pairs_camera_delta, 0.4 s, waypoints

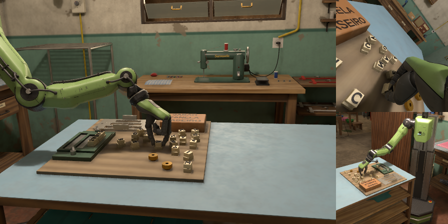R -30 94 1033, -2 100 8, 98 3 -22, 8, tips 15 30 124, 15 62 126, 6 43 72, -10 41 63. Base. Camera 407, -3 -96 -27

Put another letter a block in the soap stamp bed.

position x=-1 y=+1 z=-1 rotation rx=+14.3 ry=+24.2 rz=+0.2 grip=-8 thumb thumb_x=+1 thumb_y=+3 thumb_z=-1 index index_x=+0 index_y=-3 index_z=-1 middle middle_x=+0 middle_y=+0 middle_z=+0 ring ring_x=+0 ring_y=+0 ring_z=+0 | base forward=+0 left=+0 turn_left=+0.0
